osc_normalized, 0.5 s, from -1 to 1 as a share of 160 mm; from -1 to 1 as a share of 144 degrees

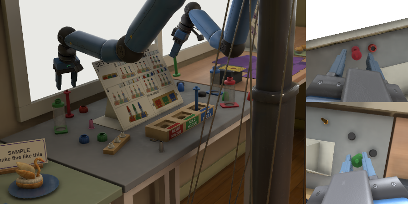R 545 -366 1038, 40 11 -91, 31 -95 2, 27. L 703 168 1000, 31 -14 -94, -39 -92 0, 52. Base. Camera -728 1406 1554, 59 -74 -33, -79 -61 -3

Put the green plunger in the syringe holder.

[-0.733, 0.444, -0.008, 0.001, 0.012, 0.133, 0.99, -0.001, -0.004, -0.004, 0.000, 0.000, 0.000, -0.11, 0.000, 0.000, 0.000]
